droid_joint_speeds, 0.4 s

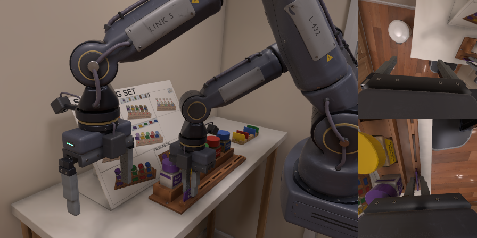R joints -74 83 -38 65 33 59 132, 363 257 42, 0 0 -100, -100 5 0, 14. L joints 8 27 -42 87 4 57 -46, 398 516 157, 0 0 -100, 0 -100 0, 110. Torso joints 577. Base. Camera 59 808 427, 51 -81 -29, -84 -54 3

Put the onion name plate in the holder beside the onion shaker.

[-0.13, -0.48, -0.01, 0.61, -0.12, -0.10, -0.35, 0.87, 0.00, 0.00, 0.00, 0.00, 0.00, 0.00, 0.00, 0.00, 0.000, 0.000, 0.000, 0.000]
